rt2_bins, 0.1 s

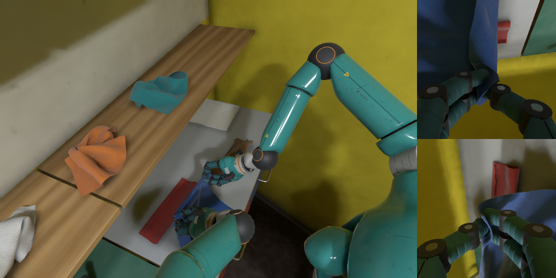R 539 -127 967, 76 18 -63, -63 -5 -78, 0, tips 0 -5 146, 12 4 147, -12 4 148. L 524 52 973, 79 2 -61, 8 99 13, 0, tips 0 2 146, 12 -5 147, -12 -8 148. Base. Camera 236 279 1659, 40 -58 -71, -86 -50 -7

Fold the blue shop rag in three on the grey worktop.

0 133 127 122 128 128 128 255 128 128 128 128 128 128 128 128 128 134 127 121 128 128 128 255 128 128 128 128 128 128 128 128 128 128 128 128
